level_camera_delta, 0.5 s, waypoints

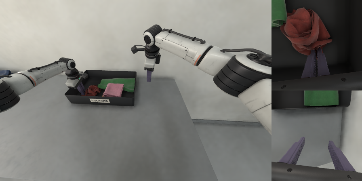R 93 329 502, 9 94 33, 25 -34 91, 70. L -405 491 502, -9 99 12, -7 11 -99, 5. Base. Head 6 43. Camera 512, 0 68 73, 100 0 0

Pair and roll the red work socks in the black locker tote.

R500500500 L500495501500500500495 B500500500 E501500
